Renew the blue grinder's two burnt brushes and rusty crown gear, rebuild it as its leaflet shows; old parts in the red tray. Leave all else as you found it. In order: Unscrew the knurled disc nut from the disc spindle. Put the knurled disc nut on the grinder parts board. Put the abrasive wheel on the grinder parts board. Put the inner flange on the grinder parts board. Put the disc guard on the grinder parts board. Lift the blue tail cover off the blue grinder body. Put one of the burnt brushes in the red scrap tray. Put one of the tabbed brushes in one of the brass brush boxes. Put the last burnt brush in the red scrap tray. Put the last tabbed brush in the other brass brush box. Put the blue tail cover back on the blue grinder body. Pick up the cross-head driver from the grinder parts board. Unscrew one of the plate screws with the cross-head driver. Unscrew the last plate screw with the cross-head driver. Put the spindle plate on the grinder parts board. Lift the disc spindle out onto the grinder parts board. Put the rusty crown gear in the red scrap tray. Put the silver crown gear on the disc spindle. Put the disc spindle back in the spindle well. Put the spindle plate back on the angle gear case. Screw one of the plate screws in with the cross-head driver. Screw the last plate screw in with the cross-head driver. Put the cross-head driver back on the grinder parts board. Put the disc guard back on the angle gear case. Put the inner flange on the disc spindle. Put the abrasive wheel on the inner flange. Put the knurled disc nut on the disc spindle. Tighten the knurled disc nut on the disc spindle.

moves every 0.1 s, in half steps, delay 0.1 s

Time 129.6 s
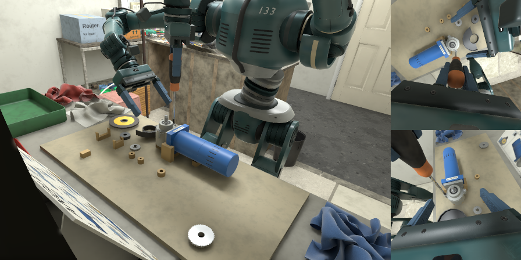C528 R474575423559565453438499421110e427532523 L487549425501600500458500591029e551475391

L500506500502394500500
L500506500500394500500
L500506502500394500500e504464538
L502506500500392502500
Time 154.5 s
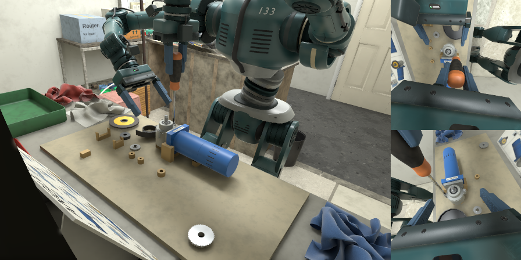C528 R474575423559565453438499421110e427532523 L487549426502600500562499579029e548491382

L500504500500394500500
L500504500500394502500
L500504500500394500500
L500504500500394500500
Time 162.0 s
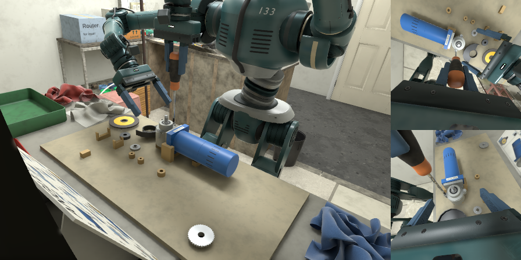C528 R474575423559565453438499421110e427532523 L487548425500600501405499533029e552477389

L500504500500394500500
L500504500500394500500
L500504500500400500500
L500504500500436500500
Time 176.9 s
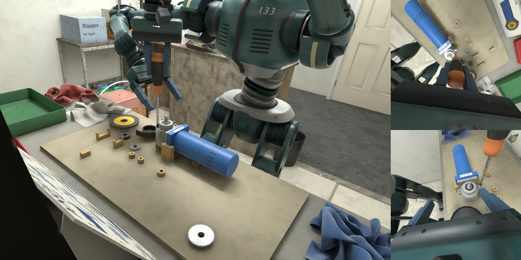C528 R481575432559565453438499421110e428530530 L477547412500600501402500517029e547483387

L498500500500606500500
L498500500500604500500
L500500500500604500500
L500500500500606500500
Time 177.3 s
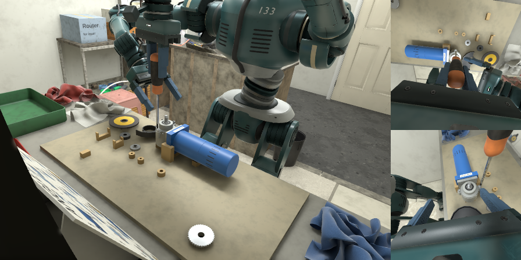C528 R481575432559565453438499421110e428530531 L477547412501600501444500583029e547489384

L500500500500606500500e499516492
L500500500500606500500
L500500502502606500500
L500502502502606500500
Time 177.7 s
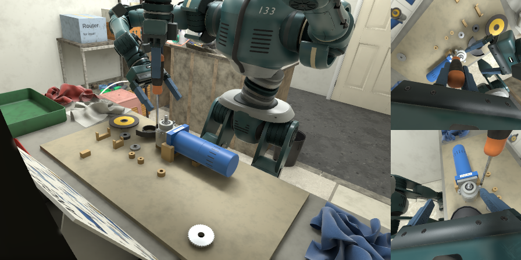C528 R481575432559565453438499421110e428530531 L477547412501600500521500598029e546493383

L500500500500606500500
L500500500500606500500
L500500502500606500500
L502500500500604500500
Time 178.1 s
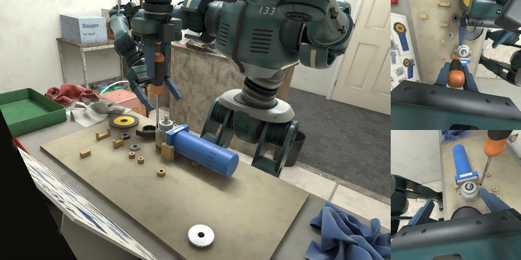C528 R481575432559565453438499421110e428530530 L477548413501600500585499553029e545498381

L500498500500606500500e500508498
L500500500500606500500
L500500500500606500500
L502500500500606500500
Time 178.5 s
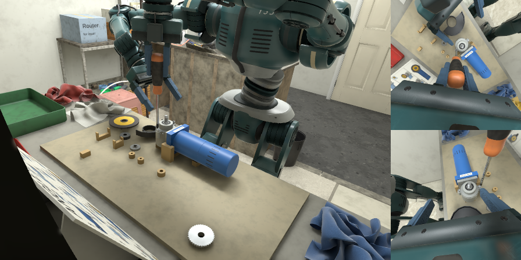C528 R481575432559565453438499421110e428530530 L477547413500600499597499476029e545500381

L500500500500606500500
L500498500500598500500
L500498500500562500500
hold
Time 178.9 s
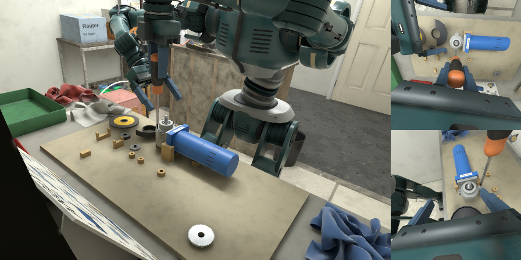C528 R481575432559565453438499421110e428530530 L478547412500600499555500417029e545503380

hold
hold
L502502500
L502506502
L502510502
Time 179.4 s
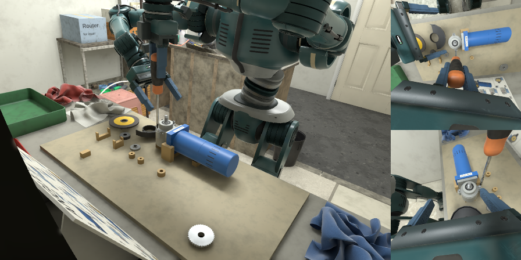C528 R481575432559565453438499421110e428530531 L478548412499600499552499415029e545503380

L500514500500494500500
L500510500500456500500
L500504500500416500500
L498504500500398500500
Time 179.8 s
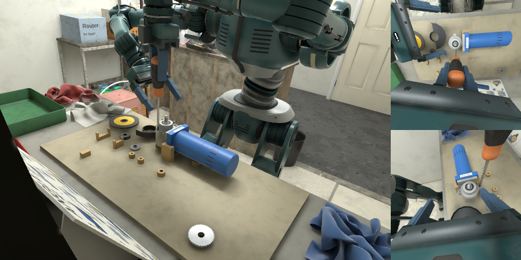C528 R481575432559565453438499421110e428530531 L478549413500600499570499429029e545503380

L498504500500392500500e503482504
L500504500500392500500
L500504500500392500500
L500504500500392500500
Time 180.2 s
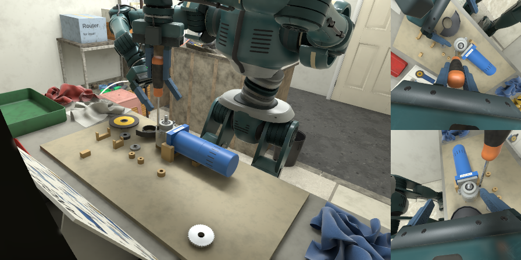C528 R481575432559565453438499421110e428530530 L478549413501600499600499500029e545500381

L500504500500394500500
L500504500500394500500
L500504500500392500500
L500504500500392500500e505480505
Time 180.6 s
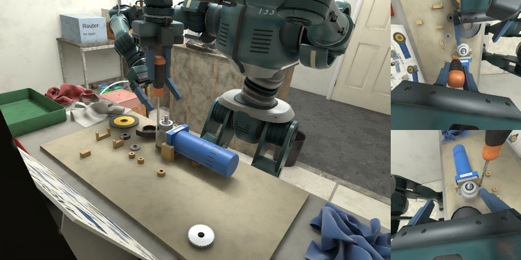C528 R481575432559565453438499421110e428530530 L477549413501600500570499572029e546497381

L498504500500392500500
L498504500500394500500
L500504500500394500500
L500504498500392500500
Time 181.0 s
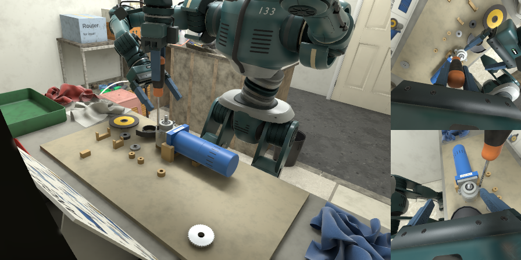C528 R481575432559565453438499421110e428530530 L477549413501600501497499600029e547492383

L500504498500392500500
L500504500500394500500e502474512
L500504500498394500500
L500504500498392500500
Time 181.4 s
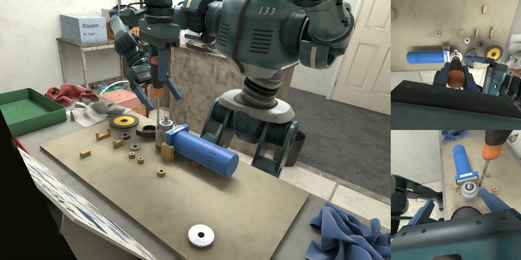C528 R481575432559565453438499421110e428530530 L477549412500600502433499574029e547489384

L500504500500392500500
L500504498500392500500
L500504498500394500500
L498504500500394498500
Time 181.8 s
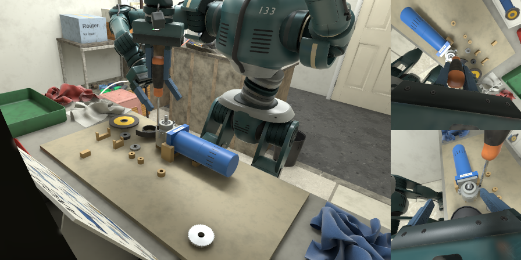C528 R481575432559565453438499421110e428530530 L478549412499600501400499493029e548483388

L498504500500400498500
L500506500498438500500
L500506500498476500500
L500506498
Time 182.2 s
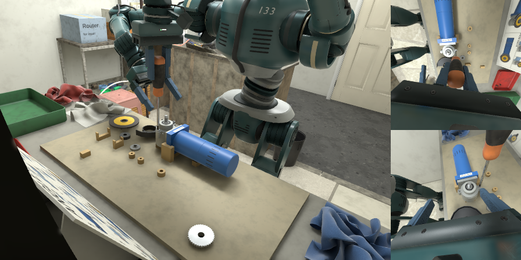C528 R481575432559565453438499421110e428530530 L478549412499600500420499440029e548479390

L500506498500500500500
L500504498
L500496498
L500488498500506500500
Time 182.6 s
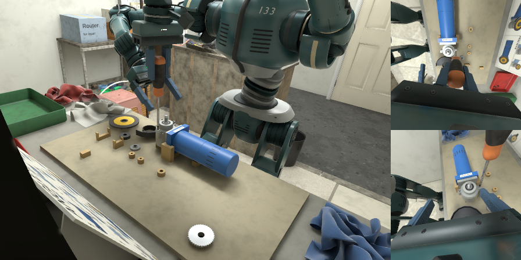C528 R481575432559565453438499421110e428530530 L478549412499600501420499440029e548479390

L500486498500544500500
L500494500500584500500
L500500500500602500500
L500500500500606500500e498518488
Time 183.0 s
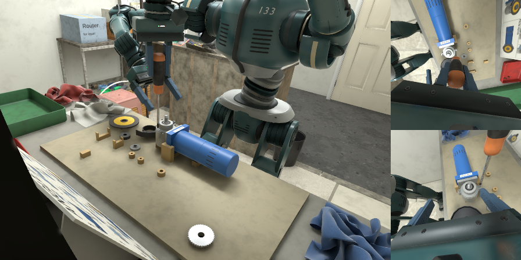C528 R481575432559565453438499421110e428530530 L478547412499600501402500478029e548483388

L500500502500606500500
L500500502500604500500
L500500500500604500500
L500500500500606500500
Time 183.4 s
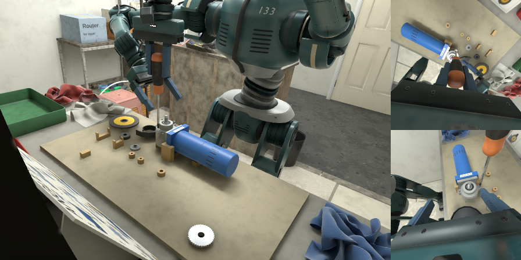C528 R481575432559565453438499421110e428530531 L477547412500600501416500555029e547487385

L500500500500606500500
L500500500500606500500
L500500500500606500500
L500500502500606500500
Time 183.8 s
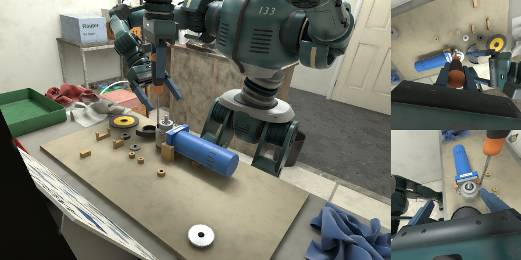C528 R481575432559565453438499421110e428530531 L477547412501600501481500598029e547492383

L500500500500606500500
L498498500500606500500
L500500500502606500500e497512496
L500500502500606500500
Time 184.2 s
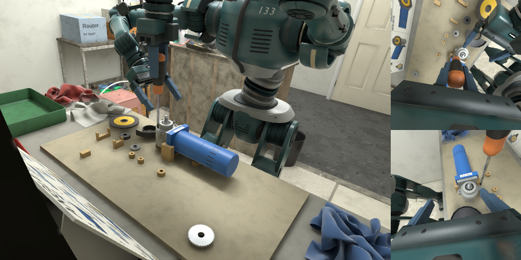C528 R481575432559565453438499421110e428530531 L477547413501600500557500582029e546496381

L500500500500606500500
L500500500500606498500
L500498500500606500500
L502500500500606500500
